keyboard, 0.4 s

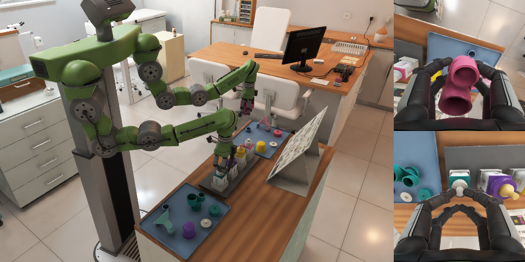R 112 818 952, 1 100 -2, 58 1 81, 10, tips 18 -12 146, 18 14 146, -18 5 147, -18 -6 146. L 275 780 1402, 0 100 0, 37 0 93, 22, tips 19 19 146, 18 -20 146, -18 -20 146, -18 19 145. Base. Camera 952, 0 55 84, 100 1 0

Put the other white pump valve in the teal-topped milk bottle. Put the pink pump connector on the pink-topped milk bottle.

R> z3 thumb 0 -11 5 index 0 16 6 middle 0 17 9 ring 0 -17 8 L> x15 middle 0 0 -1
